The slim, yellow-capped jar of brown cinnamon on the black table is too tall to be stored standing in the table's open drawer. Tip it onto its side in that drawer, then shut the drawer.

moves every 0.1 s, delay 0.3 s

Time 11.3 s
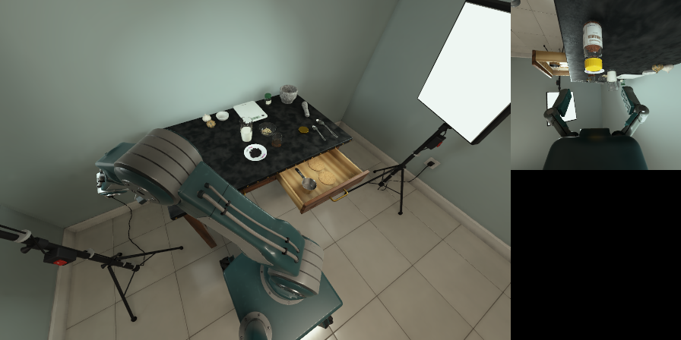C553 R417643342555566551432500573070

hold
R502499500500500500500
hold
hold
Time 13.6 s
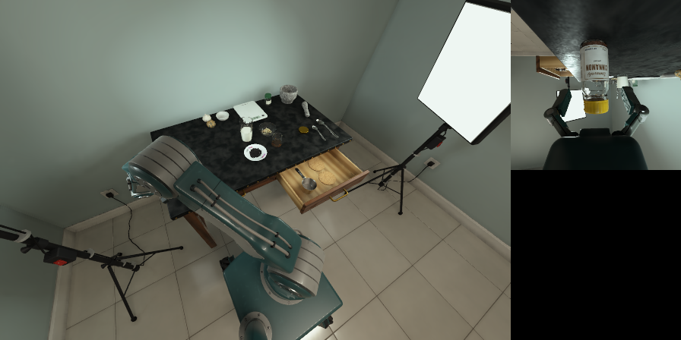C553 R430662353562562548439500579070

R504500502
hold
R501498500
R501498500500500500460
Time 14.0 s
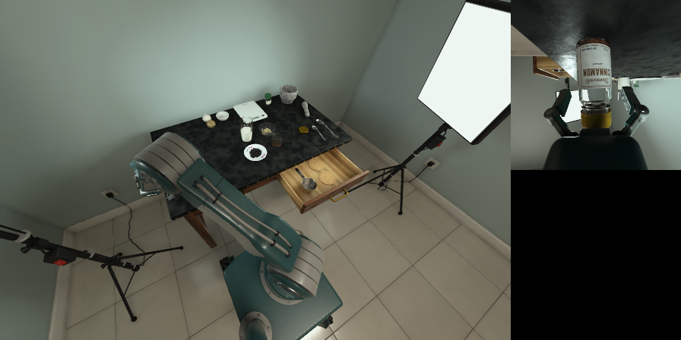C553 R433664355562561548439500579070

hold
hold
hold
hold
hold
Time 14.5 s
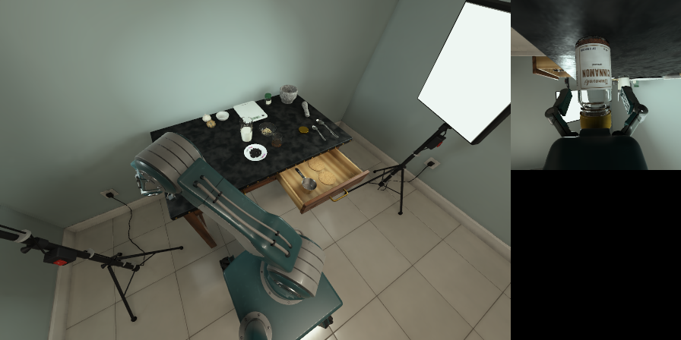C553 R434665356563561548439500579064

R501495500
R501488500
R502478499
R502469499
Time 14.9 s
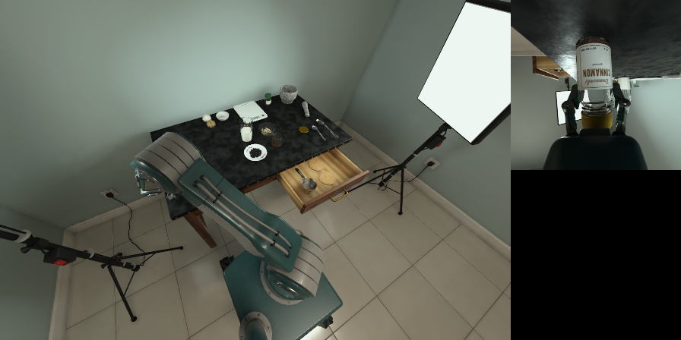C553 R434664356563561548439500579041

R501468499
R501475499
R501484500
R501493500
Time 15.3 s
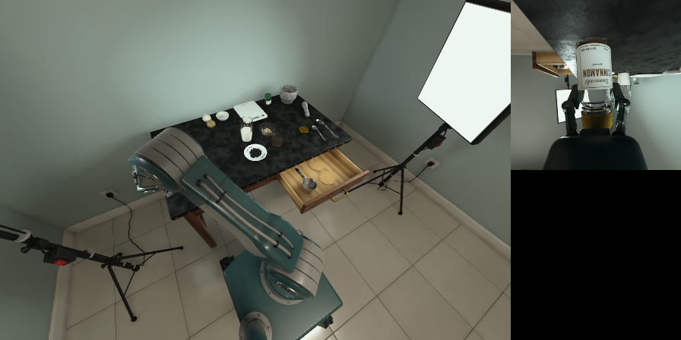C553 R434656356562561549439500579041

hold
hold
R508498501499502502500
R516498504498505504500
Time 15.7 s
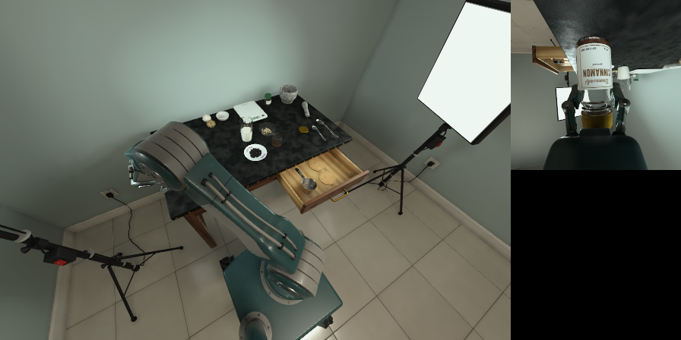C553 R434650356563561548439500579041

R528498507496508506500
R538499509495511507500
R544499511495513509500
R547499512495514510500
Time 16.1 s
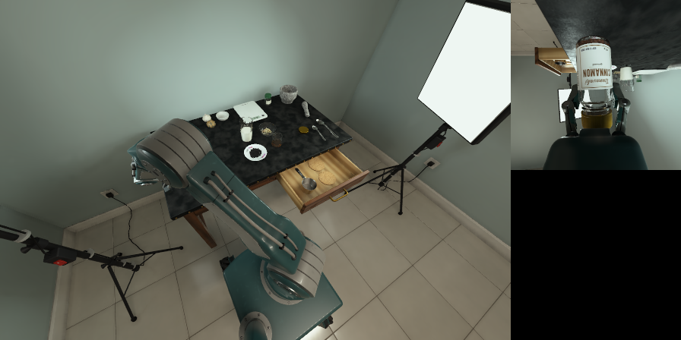C553 R437650357563564545442500581041

R548498512495514510500
R548498511496514510500
R547499511497514511500
R547499512497514511500
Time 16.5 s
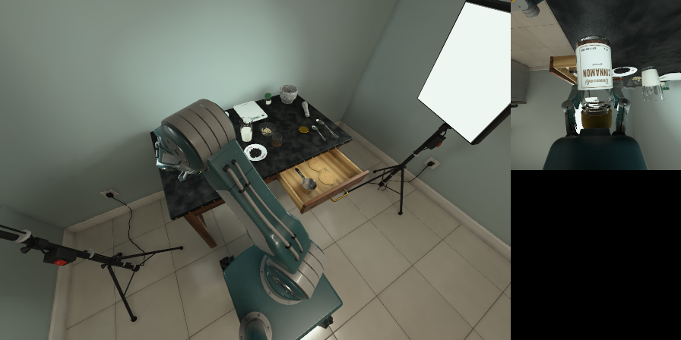C553 R455650361561574528458500591041

R548498513497514511500
R548498512498514511500
R547498512499514511500
R547498512500514510500
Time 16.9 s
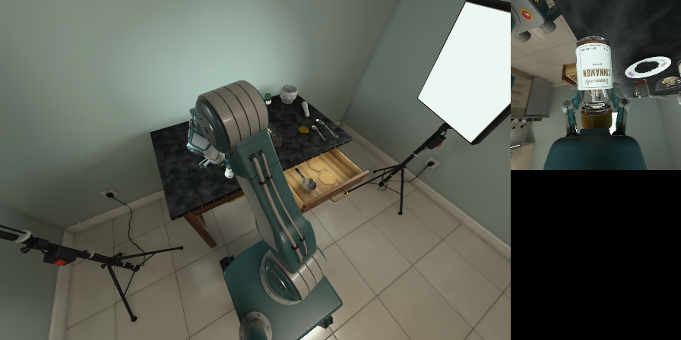C553 R476651367552585511479500598041

R547499512501514510500
R547499512501513511500
R548499512501513511500
R548499512502514511500
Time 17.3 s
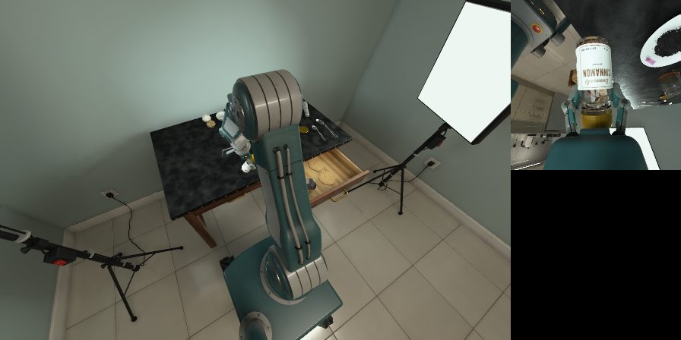C553 R497651372538593499501500600041

R548500511503514511500
R548500511503514510500
R548501511504514510500
R547501510505514510500
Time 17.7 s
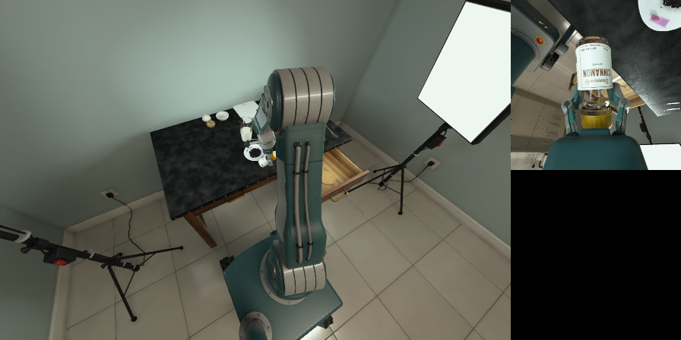C553 R518651377521598495522501598041

R547501510505514510500
R548501510505514510500
R548502509506514509500
R547502509507514508500
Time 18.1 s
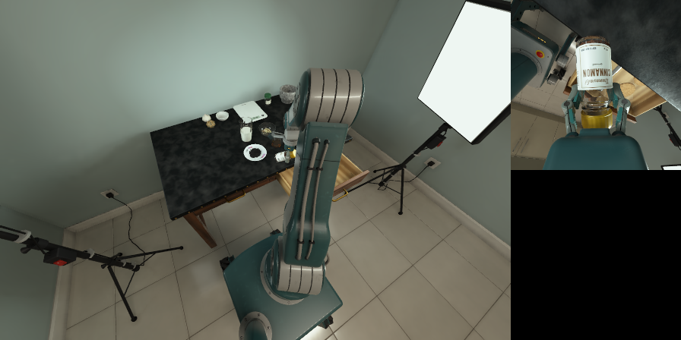C553 R538653382504600498542500591041

R548502509507514508500
R548504509508514508500
R547506508508514508500
R545507508508514507500
